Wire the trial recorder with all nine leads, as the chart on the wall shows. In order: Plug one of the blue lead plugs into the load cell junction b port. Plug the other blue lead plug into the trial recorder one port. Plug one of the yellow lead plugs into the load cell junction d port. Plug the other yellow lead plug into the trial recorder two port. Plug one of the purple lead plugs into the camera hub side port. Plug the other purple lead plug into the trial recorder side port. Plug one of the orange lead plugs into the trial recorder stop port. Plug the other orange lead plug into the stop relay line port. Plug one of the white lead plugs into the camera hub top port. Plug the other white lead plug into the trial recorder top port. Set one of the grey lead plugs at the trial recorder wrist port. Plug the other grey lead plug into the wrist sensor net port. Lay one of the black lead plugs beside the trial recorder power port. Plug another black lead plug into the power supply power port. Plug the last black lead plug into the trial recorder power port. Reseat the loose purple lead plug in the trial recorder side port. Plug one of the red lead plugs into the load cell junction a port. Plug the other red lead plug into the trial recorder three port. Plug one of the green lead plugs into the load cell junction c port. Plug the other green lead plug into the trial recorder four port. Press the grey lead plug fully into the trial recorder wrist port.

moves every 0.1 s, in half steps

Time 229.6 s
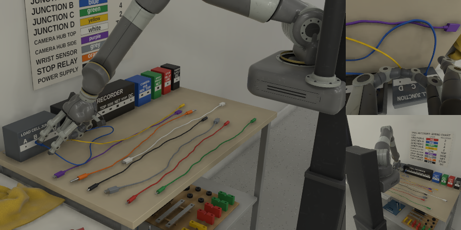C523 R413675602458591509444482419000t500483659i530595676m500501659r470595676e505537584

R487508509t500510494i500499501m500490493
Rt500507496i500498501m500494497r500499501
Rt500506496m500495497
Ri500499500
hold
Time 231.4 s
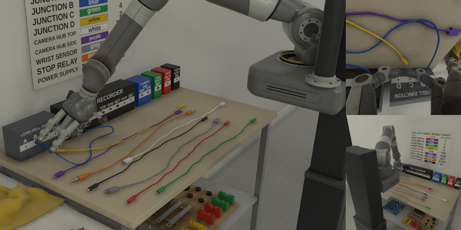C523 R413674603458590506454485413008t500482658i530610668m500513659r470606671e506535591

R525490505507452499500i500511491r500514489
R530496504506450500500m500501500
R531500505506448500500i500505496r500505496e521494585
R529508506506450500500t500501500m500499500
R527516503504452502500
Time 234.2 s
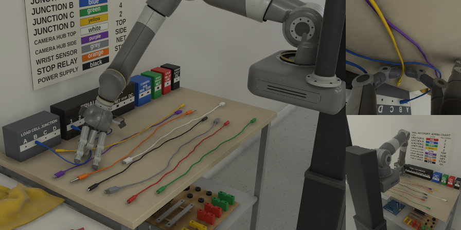C523 R425688604460590485523494403006t500484657i530625657m500513660r470625657e510545622

Rt500503500m500495500
Rt500504500m500495500
Rt500504500m500495500
Rt500504500m500495500
Rt500504500m500494499
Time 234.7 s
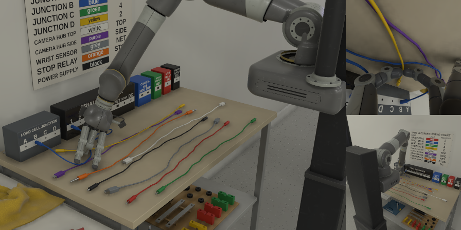C523 R425687604460590485523494403000t500487658i530625657m500508661r470625657e510545622

Rt500502499m500496498r500499501
Rt500506497i500496503m500490494r500496504
Rt500509494i500492507m500485490r500493506
Rt500510494m500484490r500492507
Ri500492506r500490507
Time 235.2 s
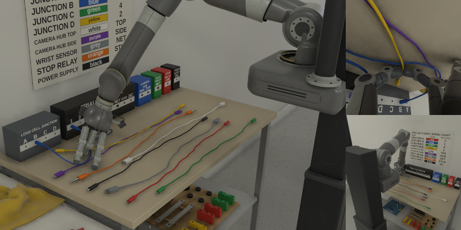C523 R425687604460590485523494403000t500487658i530622659m500507661r470617664e511545622

Ri500491507r500493505
Rr500494504
Rr500492505
hold
Rr500494504
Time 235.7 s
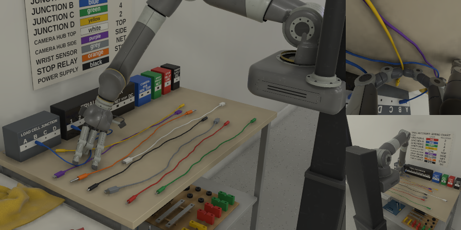C523 R425687603461590484523493403000t500487658i530621661m500507661r470606671e511546623

Rr500495503
hold
R500502503i500492506r500499500
R503494503r500499500
R504482505r500499500
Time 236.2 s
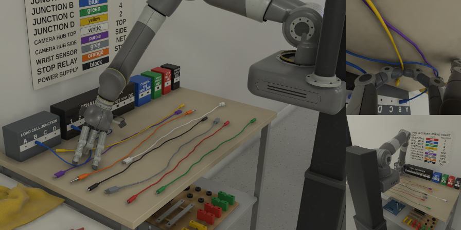C523 R425687603461591484523493403000t500487658i530618662m500507661r470601674e511545623

R508474506i500492506r500497501
R515470505t500508496i500492505m500487492r500496502
R533478508t500505497i500492505m500491495r500495502
R547486512i500492505m500492495
R546494513t500505497i500492505r500497501
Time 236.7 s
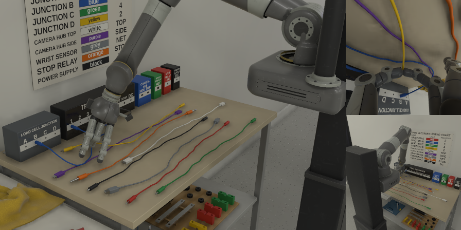C523 R432681606460590485523494403000t500487658i530606671m500507661r470595676e515537625

R535498510i500492504
R520506504500500500500
R507514502m500492495r500501500
R501516502t500502498i500507497m500496496r500508496
R498510501t500496499i500519489m500505498r500519489
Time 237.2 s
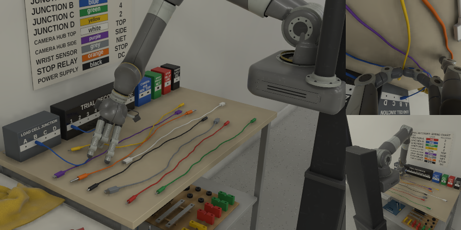C523 R437683607460590485522494403000t500487658i530598675m500507661r470595676e516536627

R500496500t500493499i500519488m500510499r500522486
R502488499t500492500i500513491m500511500r500519487
R500490500i500506495r500512491
R500496500t500497500i500505496m500503500r500508494
Rt500499500i500507494r500505496
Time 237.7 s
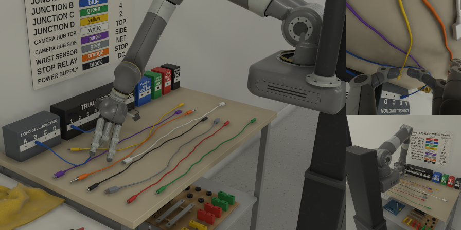C523 R437682607460590485522494403016t500479657i530619662m500519660r470622659e516535627

hold
R500500500i500503497
R500498500t500498500m500502500
R494486500500502500500
R486474499500506500500
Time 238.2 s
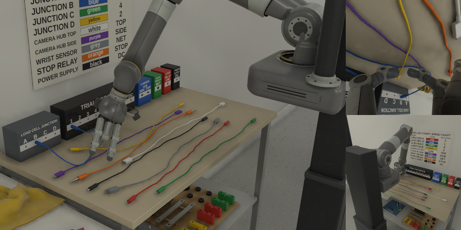C523 R437680607460590485522494403018t500478657i530624657m500520660r470624657e516534627

R462468496502514499500
R441470493503518500500
R447490490503516500500
R470510496
R490512501500504500500
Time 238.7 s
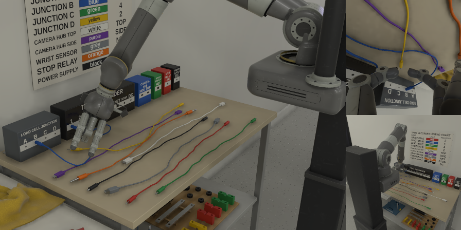C523 R426676606459591491510495401020t500477657i530624657m500520660r470624657e512533616

hold
hold
hold
hold
hold
R500500500
